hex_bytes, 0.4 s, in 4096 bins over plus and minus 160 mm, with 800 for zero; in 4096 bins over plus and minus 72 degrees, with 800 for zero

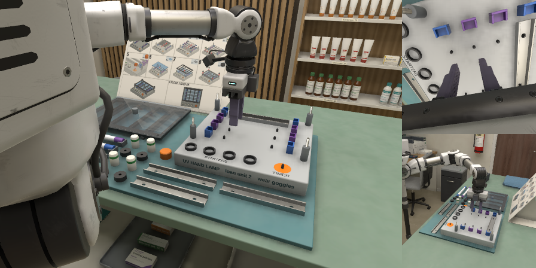R 91 294 628, 1 100 1, 37 -1 93, 35. Base. Camera 394, 0 48 88, 100 -1 0

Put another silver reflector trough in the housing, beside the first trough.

99338A82F801804800A77800800800
